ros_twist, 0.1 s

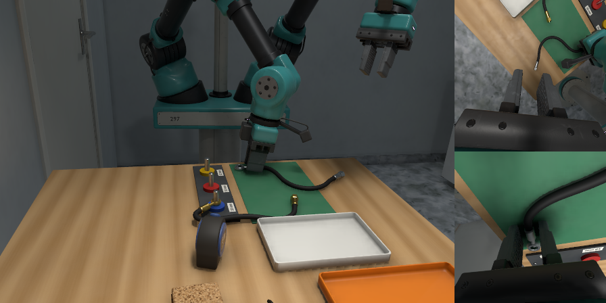R 619 58 17, -1 -18 -98, 100 3 -1, 26. L 694 279 257, 30 -29 -91, -69 -72 0, 24. Camera 1470 -59 387, -93 6 -37, 5 100 2

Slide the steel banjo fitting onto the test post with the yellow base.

right_twist: {linear: {x: 0.000, y: 0.000, z: 0.000}, angular: {x: 0.00, y: 0.00, z: 0.00}}
right_gripper: {position: 0.000}
left_twist: {linear: {x: 0.000, y: 0.000, z: 0.000}, angular: {x: 0.00, y: 0.00, z: 0.00}}
left_gripper: {position: 0.024}
